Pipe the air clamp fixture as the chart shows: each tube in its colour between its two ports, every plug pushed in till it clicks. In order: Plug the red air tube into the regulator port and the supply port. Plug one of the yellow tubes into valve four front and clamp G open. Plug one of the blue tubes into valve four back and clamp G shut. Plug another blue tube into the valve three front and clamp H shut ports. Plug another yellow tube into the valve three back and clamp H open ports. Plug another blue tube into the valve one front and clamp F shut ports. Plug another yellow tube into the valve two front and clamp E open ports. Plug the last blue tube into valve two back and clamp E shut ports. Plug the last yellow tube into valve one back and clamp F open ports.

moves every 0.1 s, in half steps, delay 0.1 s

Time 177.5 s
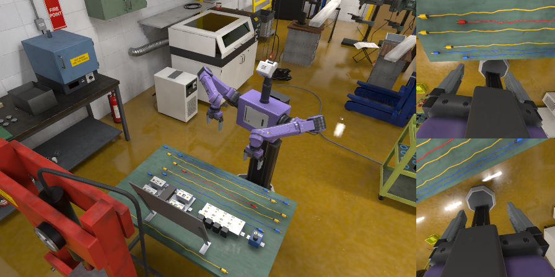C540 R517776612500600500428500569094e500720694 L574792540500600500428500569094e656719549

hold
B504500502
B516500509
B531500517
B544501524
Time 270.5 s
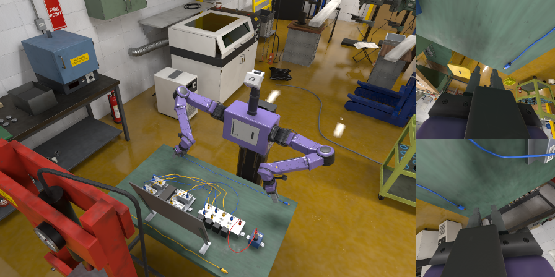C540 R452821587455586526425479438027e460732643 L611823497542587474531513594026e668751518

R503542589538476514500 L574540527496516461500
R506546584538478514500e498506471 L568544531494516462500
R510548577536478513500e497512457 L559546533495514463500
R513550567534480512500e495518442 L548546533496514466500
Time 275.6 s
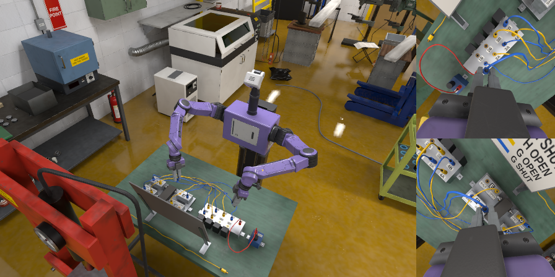C540 R462799509507594466410491458015e465740611 L540804474467594489494510599015e638746507

R509584414465516476500 L437586478506486542500e492560486
R505600450469514478500 L466598490506486538500e510562490
R504604477473512483500 L485598498505488532500e517558494
R503594495484508489500 L496586503e509546496
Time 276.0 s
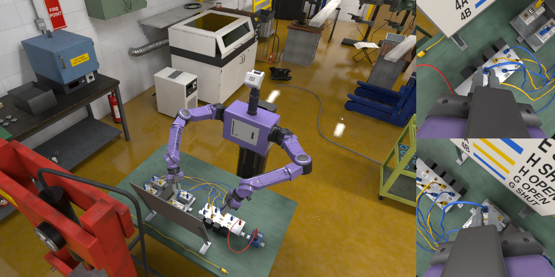C540 R464811491517583447406498467015e466752603 L526817469445583489484503599015e634755504

R501580503 L501572503e504538497
R503550504 L503546502e497520498
R501524503500500500500
R501508503 L502508501500500500500
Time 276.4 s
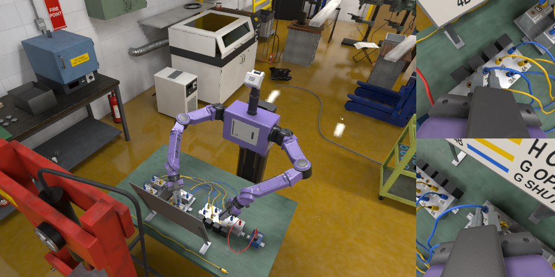C540 R465825490519578440404501471015e464761604 L526830469438578488481500598015e635762503

L501502503
hold
hold
hold
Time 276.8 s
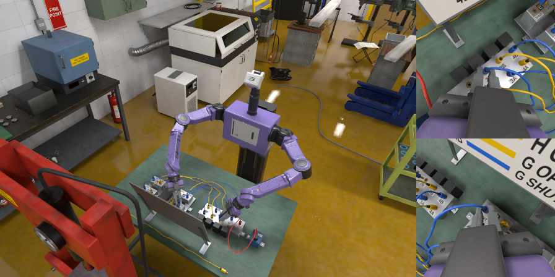C540 R465826491519578440404500470015e464761604 L526830469438578487481501598015e635762503

R498502499
hold
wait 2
R502506501 L500502500
R502510501 L500506500
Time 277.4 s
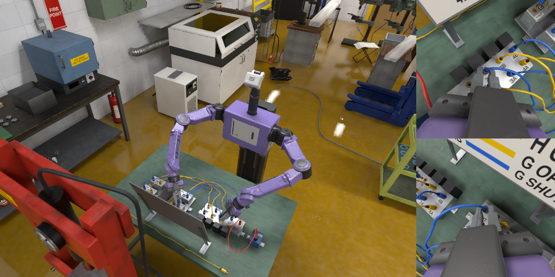C540 R465826490519578440404500471015e464761604 L526831469438578488481500598015e635762503

R502518501 L500516500
R500522500 L499522502
R500518500 L500518500
hold
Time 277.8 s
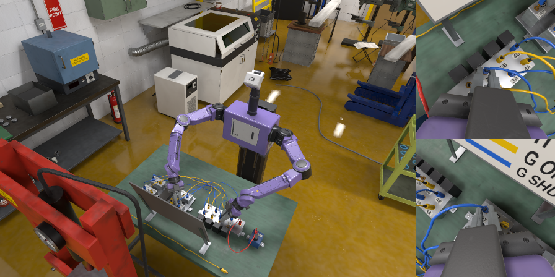C540 R465829491519578440404500470015e464763603 L526833469438578488481500598015e635763503

L500504500
hold
hold
R500514500503500499500 L500510500501500498500
R500522500504500500500 L498518499502500497500
